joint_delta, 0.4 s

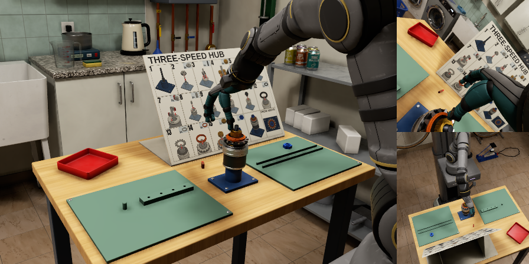R joints -34 18 -52 101 38 36 -37, 546 -60 132, -1 -1 -100, 100 0 -1, 62, tips 9 2 105, 20 76 105, 5 76 105. Torso joints 530. Base. Camera -108 461 422, 76 -54 -36, -57 -82 3

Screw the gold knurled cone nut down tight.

R503449492557484479469512t500488495i500499500m500499500 B500500500
